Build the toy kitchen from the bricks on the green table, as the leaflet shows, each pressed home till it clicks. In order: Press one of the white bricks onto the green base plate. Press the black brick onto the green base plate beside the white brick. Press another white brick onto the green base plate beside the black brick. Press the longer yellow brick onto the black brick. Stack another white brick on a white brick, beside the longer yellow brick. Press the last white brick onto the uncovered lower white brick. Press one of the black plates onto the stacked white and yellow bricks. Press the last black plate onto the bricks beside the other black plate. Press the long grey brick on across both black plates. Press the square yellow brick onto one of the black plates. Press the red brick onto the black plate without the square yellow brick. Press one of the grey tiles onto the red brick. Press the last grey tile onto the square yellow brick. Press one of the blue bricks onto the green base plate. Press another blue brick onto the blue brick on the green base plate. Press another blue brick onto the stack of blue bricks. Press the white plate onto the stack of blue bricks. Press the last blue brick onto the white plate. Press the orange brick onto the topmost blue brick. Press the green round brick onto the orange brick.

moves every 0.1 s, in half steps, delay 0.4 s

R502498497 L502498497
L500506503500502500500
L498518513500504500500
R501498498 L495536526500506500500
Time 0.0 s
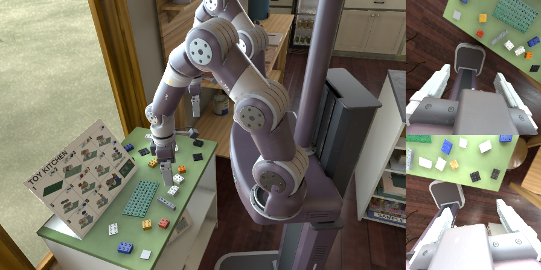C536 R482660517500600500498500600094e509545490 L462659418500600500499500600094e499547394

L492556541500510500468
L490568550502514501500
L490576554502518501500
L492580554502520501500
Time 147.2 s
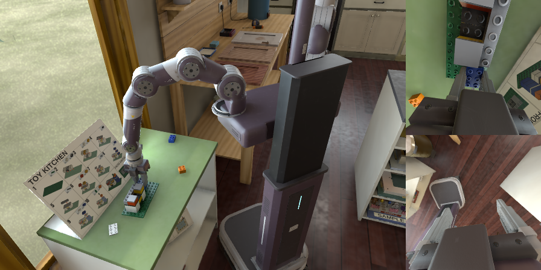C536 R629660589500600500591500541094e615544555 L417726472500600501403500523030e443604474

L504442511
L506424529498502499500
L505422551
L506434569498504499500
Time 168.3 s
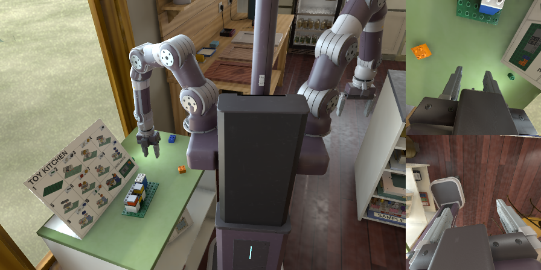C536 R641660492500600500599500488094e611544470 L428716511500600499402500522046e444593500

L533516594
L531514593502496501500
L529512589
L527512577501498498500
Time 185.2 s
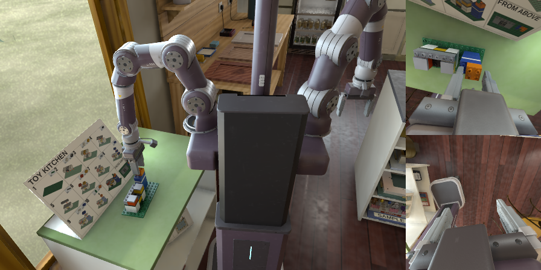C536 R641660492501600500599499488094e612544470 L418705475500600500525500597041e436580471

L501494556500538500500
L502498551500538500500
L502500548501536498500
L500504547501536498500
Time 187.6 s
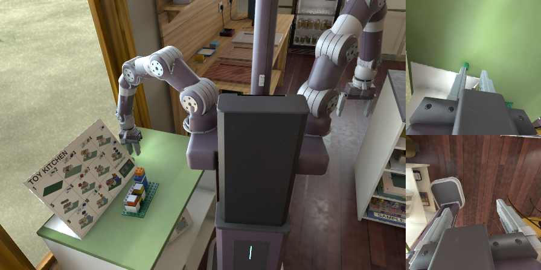C536 R641660492500600500599500488094e612544470 L400724519501600499595499469030e430607499

hold
hold
L500498500500502500500
L503488502
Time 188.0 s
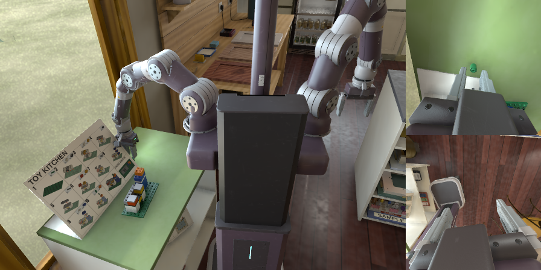C536 R641660492501600500599499488094e612544470 L397725519500600500593500464030e429609499

L510468507
L512444507
L510424503
L502428497500500500540
L492452491500500500540
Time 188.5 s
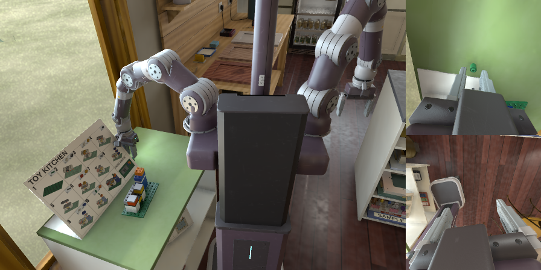C536 R641660492501600500599499488094e612544470 L398723520500600500593500463030e429606499

L487476490500500500540
L492492494498498499530
L500498497
L501498498500500500500
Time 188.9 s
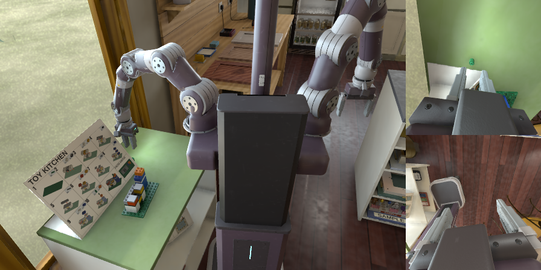C536 R641660492501600500599499488094e612544470 L399709520499600500593501463048e432594498

L501498498
hold
hold
hold
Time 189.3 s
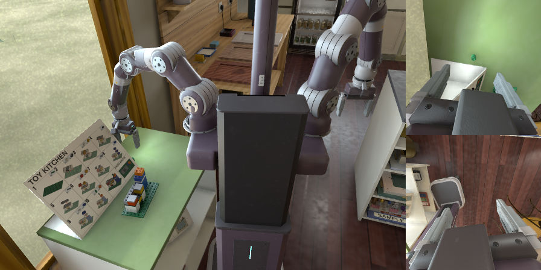C536 R641660492501600500599499488094e612544470 L397708519500600499593500464094e431593497

L507512508501500498500
L512528514
L507552510
L499572502500500500460
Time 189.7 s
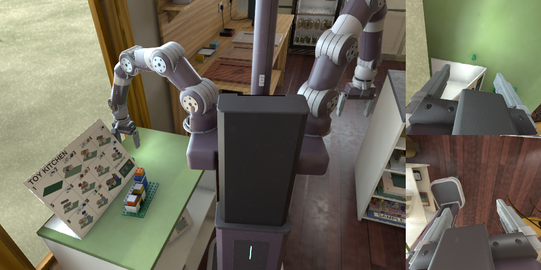C536 R641660492501600500599499488094e612544470 L397708519500600500593500464094e431594497

L494566491500500500460
L492544487502500501460
L496520489502500501476
L499504494
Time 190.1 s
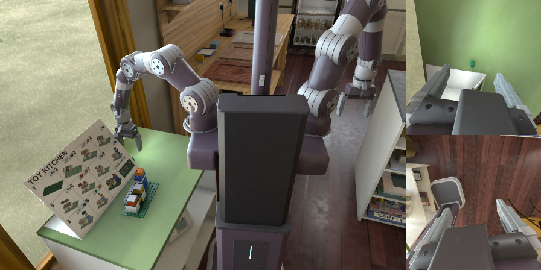C536 R641660492500600500599500488094e612544470 L399717521501600500593499464091e431599499

hold
hold
hold
hold
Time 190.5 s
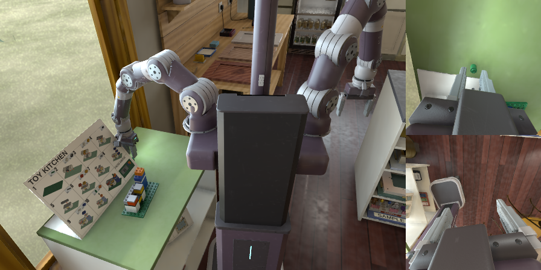C536 R641660492501600500599499488094e612544470 L397725519501600500593499464030e428609499

L506478505
L513456510
L511434508
L506422505500500500540
L496438495500500500540
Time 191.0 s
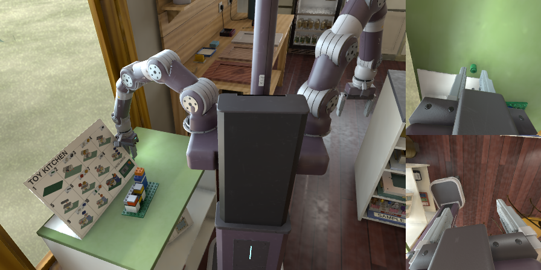C536 R641660492501600500599499488094e612544470 L398725520501600500593499464030e428609499

L488464486500500500540
L490484487498500499524
hold
hold
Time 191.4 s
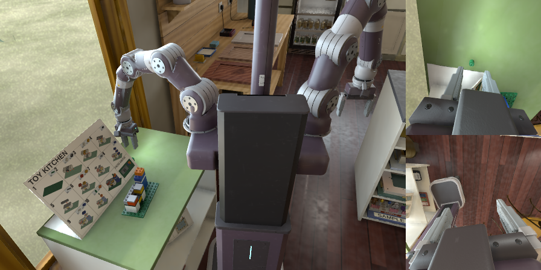C536 R641660492501600500599499488094e612544470 L399710521500600500593500463070e432595498

hold
hold
hold
hold
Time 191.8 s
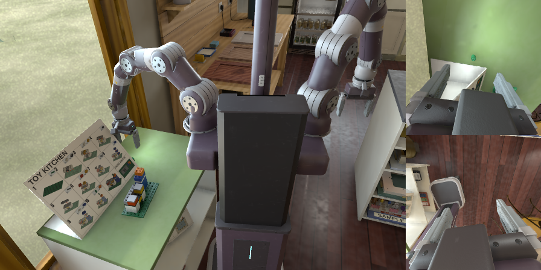C536 R641660492501600500599499488094e612544470 L397708519500600499593499463094e431594497

hold
L500498497
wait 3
L511510506
L514528511502498501500
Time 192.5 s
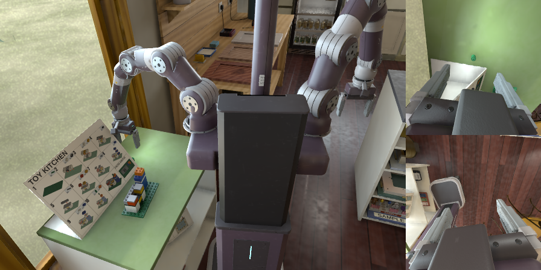C536 R641660492501600500599499488094e612544470 L397708519500600499593499463094e431594497

L508554506
L498572499500500500460
L492564491500500500460
L490544490502500501460
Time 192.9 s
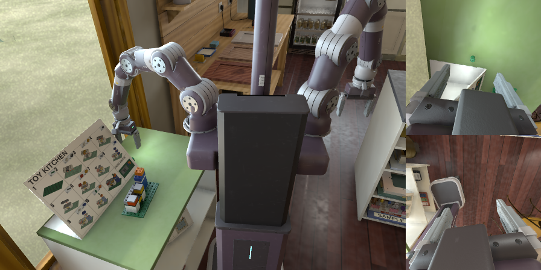C536 R641660492501600500599500488094e612544470 L399711521500600500593500464094e431596499

L494520491502500501476
L499504494
L501498498
hold
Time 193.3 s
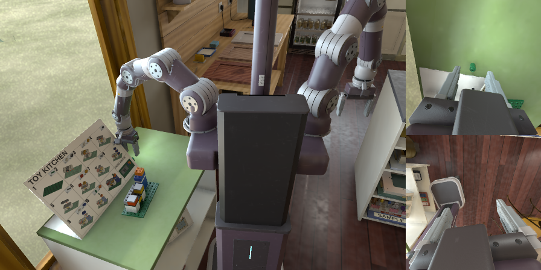C536 R641660492501600500599499488094e612544470 L398723520500600499593499464040e429606499

L502494501
L505478504
L508456509
L508432509e520448497
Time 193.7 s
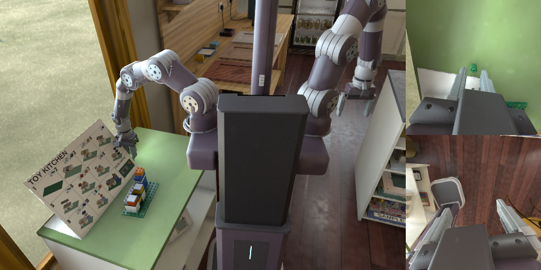C536 R641660492501600500599500488094e612544470 L397725519500600500593500464030e428609499

L505422504500500500540
L499440494500500500540
L492466487500500497540
L492484487500500497528
